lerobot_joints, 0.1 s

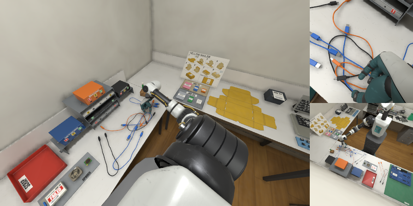R joints 13 40 86 61 -90 -17, 399 -401 97, -43 15 -89, 85 40 -34, 13, tips 15 27 125, 15 67 125, 7 43 74, -10 40 66, -22 39 60. Torso joints 448. Base. Head -50 48. Camera 42 -66 748, 43 -51 -75, -77 -64 0
{"j1.pos": 12.7, "j2.pos": 39.8, "j3.pos": 86.2, "j4.pos": 60.8, "j5.pos": -90.2, "j6.pos": -16.8, "grip.pos": 14, "thumb_x.pos": 15.1, "thumb_y.pos": 26.8, "thumb_z.pos": 124.6, "index_x.pos": 15.1, "index_y.pos": 66.6, "index_z.pos": 125.1, "middle_x.pos": 6.7, "middle_y.pos": 43.2, "middle_z.pos": 74.4, "ring_x.pos": -9.9, "ring_y.pos": 40.2, "ring_z.pos": 65.8, "little_x.pos": -21.6, "little_y.pos": 39.2, "little_z.pos": 59.9, "t1.pos": 447.5, "forward.pos": 0.0, "left.pos": 0.0, "turn_left.pos": 0.0, "pan.pos": -49.9, "tilt.pos": 48.0}

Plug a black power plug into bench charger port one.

{"j1.pos": 13.0, "j2.pos": 40.0, "j3.pos": 84.6, "j4.pos": 65.1, "j5.pos": -89.3, "j6.pos": -26.0, "grip.pos": 14, "thumb_x.pos": 15.3, "thumb_y.pos": 27.0, "thumb_z.pos": 124.7, "index_x.pos": 15.6, "index_y.pos": 67.2, "index_z.pos": 125.3, "middle_x.pos": 6.6, "middle_y.pos": 43.2, "middle_z.pos": 74.5, "ring_x.pos": -10.0, "ring_y.pos": 40.3, "ring_z.pos": 65.9, "little_x.pos": -21.3, "little_y.pos": 39.2, "little_z.pos": 59.5, "t1.pos": 447.5, "forward.pos": 0.0, "left.pos": 0.1, "turn_left.pos": 0.0, "pan.pos": -49.7, "tilt.pos": 48.1}
